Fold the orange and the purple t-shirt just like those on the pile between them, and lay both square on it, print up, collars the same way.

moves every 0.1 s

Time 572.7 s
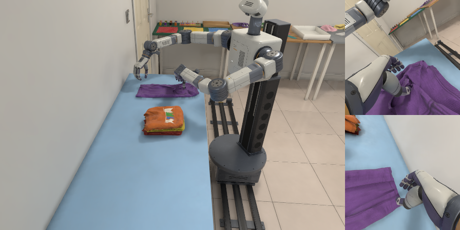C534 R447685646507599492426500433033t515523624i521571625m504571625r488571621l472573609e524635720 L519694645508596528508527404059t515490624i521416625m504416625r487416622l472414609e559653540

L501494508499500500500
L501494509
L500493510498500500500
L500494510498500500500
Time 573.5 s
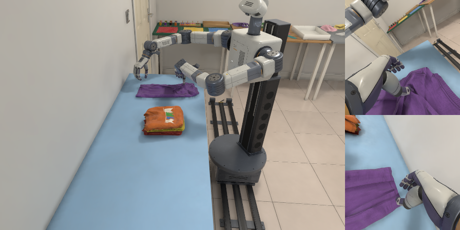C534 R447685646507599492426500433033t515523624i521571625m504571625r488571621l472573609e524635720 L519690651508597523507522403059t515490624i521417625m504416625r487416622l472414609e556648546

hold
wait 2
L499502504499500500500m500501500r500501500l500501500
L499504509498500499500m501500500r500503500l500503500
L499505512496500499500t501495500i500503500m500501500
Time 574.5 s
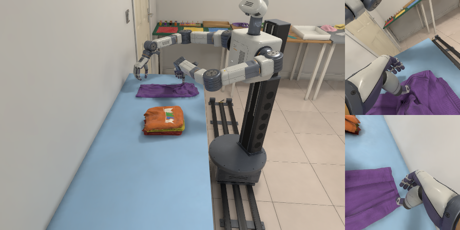C534 R447685646507599492426500433033t515523624i521571625m504571625r488571621l472573609e524635720 L518693658509599514508514401050t515485624i521421625m504419625r487421622l472419609e553646556

L497498507495500500500t500493500i500504500m500502500r500503500l500504500e495488513
L497495505496499500500t500499500i500501500e496487509
L496491503496498500500t500496500i500503500m500502500r500502500
L496489499497496500500t500501500m500505500
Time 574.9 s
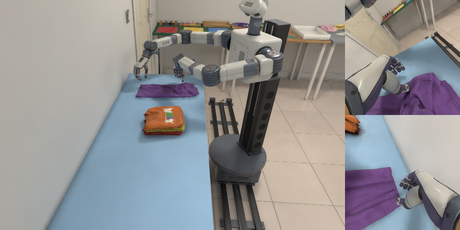C534 R447685646507599492426500433033t515523624i521571625m504571625r488571621l472573609e524635720 L517691660509599508509507401044t515481624i521424625m504421625r487424622l472422609e551641560

L496488496498494499500t500497500m500501500r500502500l500502500
L495487492498492499500t500492499i500504500m500501500
L492487489498490500500t500499500i500501500r500502500
L489489485498488500500t500496499i500504499m500503499r500501500
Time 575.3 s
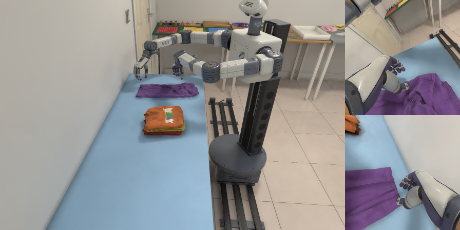C534 R447685646507599492426500433033t515523624i521571625m504571625r488571621l472573609e524635720 L514686657509599506520504402035t515476624i521427625m504423625r487426622l472424609e551635558

L488492482498488499500t500502500i500501500m500501500r500501500l501501500
L483494477498487499500t500496500i500502500e502487484
L481495473499486499500t500503501i500499501m500503501r500501500
L477496469499486500500t500499500i500501500m500501500e503498482
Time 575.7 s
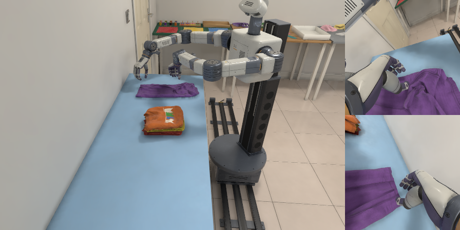C534 R447685646507599492426500433033t515523624i521571625m504571625r488571621l472573609e524634720 L509683649509599505535502406033t515475624i521429625m504425625r487427622l473425609e551630551

L476497468499486500500t500503500i500499500m500503500l500501500e504502482
L474498469499485499500e504502485
L473498470499485500500m500502500e504496486
L472500471499485500500
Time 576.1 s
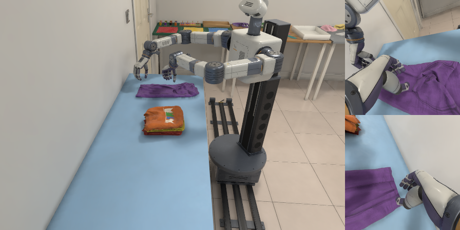C534 R447685646507599492426500433033t515523624i521571625m504571625r488571621l472573609e524635720 L499682636509599506554500416035t515478624i521428625m504428625r487427622l473426609e553630544

L471500472500485500500t500499500i500501500r500501500
L469501472500485500500t500495500i500503500m500501500
L467501473500485500500t500499500i500501500m500501500
L468502475500486500500t500501500e500497501
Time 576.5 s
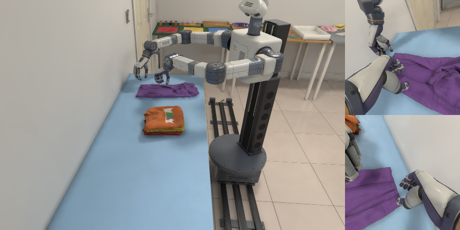C534 R447685646507599492426500433033t515523624i521571625m504571625r488571621l472573609e524635720 L484682623507599508573500432031t515475624i521430625m504429625r487428622l473426609e554630542

L471502478500487500500t500502500l500501500
L475501483499490501500
L482501488500493501500
L490501494500496501500
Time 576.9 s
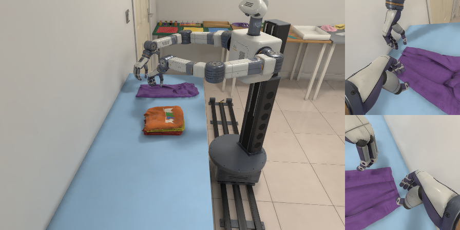C534 R447685646507599492426500433033t515523624i521571625m504571625r488571621l472573609e524635720 L474683616506599509582500443033t515477624i521429625m504429625r487428622l473426609e553630544

hold
L500500500
hold
hold
R500500499 L500500499
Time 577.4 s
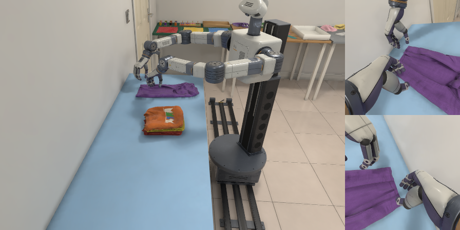C534 R447685646507599492426500433033t515523624i521571625m504571625r488571621l472573609e524635720 L473683615505599509583501444033t515477624i521429625m504429625r487428622l473427609e553630544

R500500497 L500500497500499500500 B500500498
R500500493 L501500495 B500500495
R499500490500499500500 L501500492500499500500 B500500493
R499500488500498500500 L501500489500498500500 B500500491
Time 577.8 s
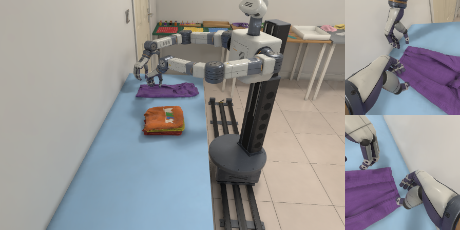C534 R447685646507599492426500433033t515523624i521571625m504571625r488571621l472573609e524635720 L473683615505599509583501444033t515477624i521429625m504429625r487428622l473427609e552630543

R498500485500497500500 L501500487500497499500 B500500489
R498500482500497500500 L501500485500497500500 B500500487
R498500480500497500500 L501500482500497500500 B500500485
R498500477500496500500 L502500480500497500500e506496484 B500500482
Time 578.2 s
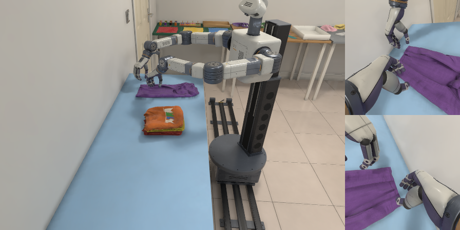C534 R447685646507599492426500433033t515523624i521571625m504571625r488571621l472573609e524636719 L473683615505599509583501445033t515477624i521429625m504429625r487428622l473427609e551629541

R498500475500496500500 L503500479500496500500e506495483 B500500481
R498500473500496500500 L503500477500496500500e506495482 B500500480
R498501471500496500500 L503501475500496500500 B500500479
R497499470500495500500 L501499475500495500500 B500500478
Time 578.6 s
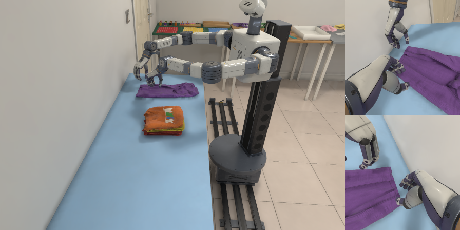C534 R447685647507599492426500433033t515523624i521571625m504571625r488571621l472573609e526636718 L473683616505599509583501444033t515477624i521429625m504429625r487428622l473427609e548628539

R498499469500495500500 L502500474500495500500 B500500477
R498500469500495500500 L503500473500495500500 B500500477
R497500469500495501500 L503500473500495500500 B500500477
R497500468500495501500 L503500473500495500500 B500500476
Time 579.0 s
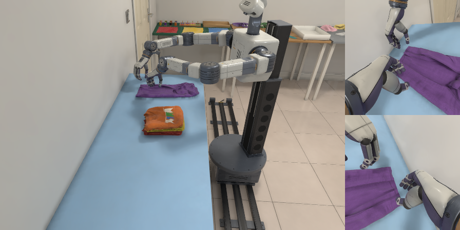C534 R447685647507599492426500433033t515523624i521571625m504571625r488571621l472573609e527637716 L473683616505599509583501445033t515477624i521429625m504429625r487428622l473427609e545627536

R497500469500495500500e490498477 L503500473500495499500e509495481 B500500477
R497500470500496500500e490498477 L502500474500496500500 B500500478
R498500470500496500500e490498477 L502500475500496500500 B500500478
R498500471500496500500 L502500476500496500500 B500500479
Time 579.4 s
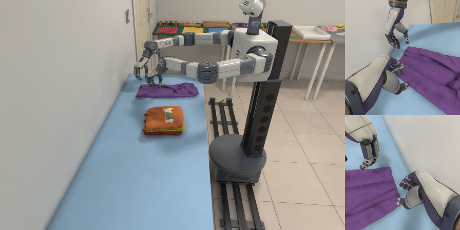C534 R447685647507599492425500433033t515523624i521571625m504571625r488571621l472573609e529637713 L473683616505599509583501444033t515477624i521429625m504429625r487428622l473427609e542626534

R497500474500496500500 L502500477499495500500 B500500480
R498500476500496500500 L502500479500496500500 B500500482
R498500478500496500500 L502500481500497500500 B500500483
R498500480500497500500 L502500482500497500500 B500500485
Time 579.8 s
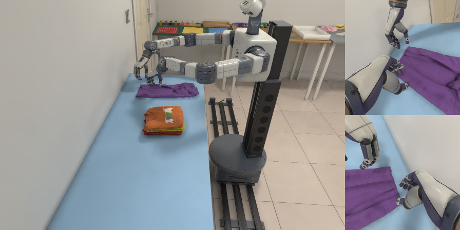C534 R447685647507599492426500433033t515523624i521571625m504571625r488571621l472573609e531637711 L473683616505599509583501444033t515477624i521429625m504429625r487428622l473427609e540625532

R498500482500497500500 L502500485500497499500 B500500487
R499500485 L501500487500497499500 B500500489
R499500488500498500500 L501500490 B500500491
R499499491 L501500492 B500500493
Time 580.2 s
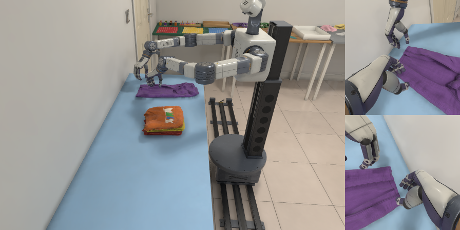C534 R448685647507599492426500433033t515523624i521571625m504571625r488571621l472573609e532637709 L473683616506599509583500444033t515477624i521429625m504429625r487428622l473427609e539625531

R499499494 L500500495500499500500 B500500496
R500500497
hold
hold
hold
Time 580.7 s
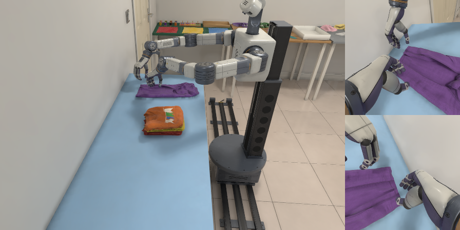C534 R447685647507599492425500433033t515523624i521571625m504571625r488571621l472573609e532637708 L473683616506599509583500445033t515477624i521429625m504429625r487428622l473427609e539625531

R499500501500503499500 L492500500500499499500
R497501502500506499500 L484501499
R495503504500509498500 L474502500501497498500
R494505505500511498500 L468503500501497498500
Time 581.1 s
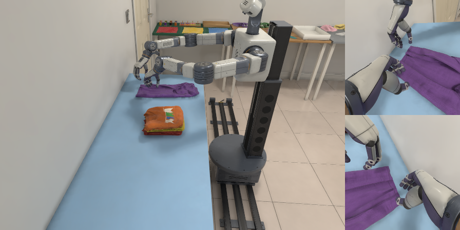C534 R447685648508599492421501439033t515523624i521571625m504571625r488571621l472573609e532637708 L467683616507599509584499446033t515477624i521429625m504429625r487428622l473427609e537627535

R494505504499512498500 L465505501501496498500
R495506503499511498500 L467507501500496498500
R495507502500510498500 L469507502500497499500
R495509501500509498500 L471508503500497499500
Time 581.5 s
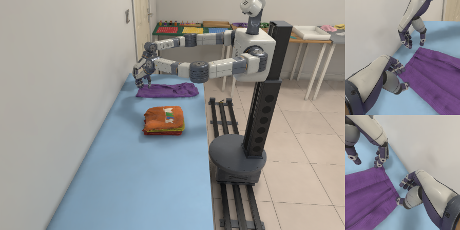C534 R444688649510599489412503452033t515523624i521571625m504571625r488571621l472573609e532637707 L453686616510599510587496450033t515477624i521429625m504429625r487428622l473427609e533630546

R495510501499508498500 L473512504501497499500
R496511501499508498500 L474514505501497499500
R496511500500506499500 L479515505500497499500
R497510499500505499500 L483513505500498499500
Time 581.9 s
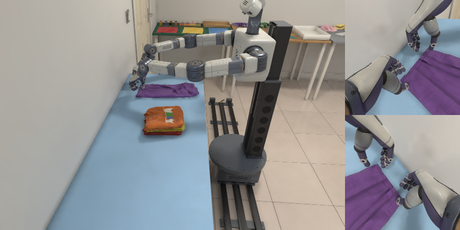C534 R443692649511599487408505462033t515523624i521571625m504571625r488571621l472573609e531639705 L443691618512599512588495454033t515477624i521429625m504429625r487428622l473427609e530635561

R498508500 L488510503
R499505500500502500500 L492508503500499500500
R499503500500501500500
hold
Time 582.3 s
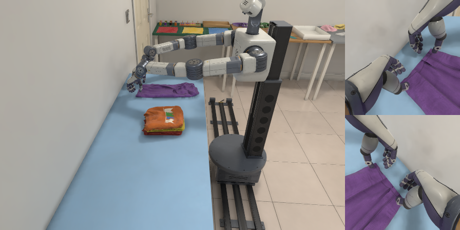C534 R442694649511598487406506465033t515523624i521571625m504571625r488571621l472573609e531640704 L440694620513598512589494455033t515477624i521429625m504429625r487428622l473427609e530637570

L499500499
hold
hold
hold
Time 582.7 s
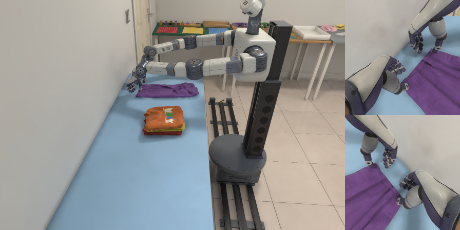C534 R442694649511598487406506465033t515523624i521571625m504571625r488571621l472573609e531640704 L440694620512598512589494455033t515477624i521429625m504429625r487428622l473427609e530637571

R500503500 L501504500
R501507500t500499500 L501507500
R501510500 L501510500
R501511501 L500510500
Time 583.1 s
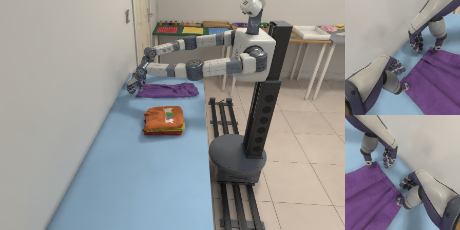C534 R442697649511598487406506465033t515523624i521571625m504571625r488571621l472573609e531641704 L440697620512598512589494455033t515477624i521429625m504429625r487428622l473427609e530638571

R501510501 L501510501
R501508501 L501508501
R501507500 L501507500
R501506500 L500506500
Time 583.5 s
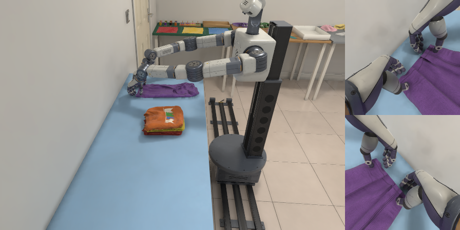C534 R443701649511598487406506465033t515523624i521571625m504571625r488571621l472573609e532643704 L440701620512598512589494455033t515477624i521429625m504429625r487428622l473427609e530640571

R500505500 L500505500
R500503500 L500503501
Lm500499500
hold
Rm500501500 Lm500498501
Rm500501501
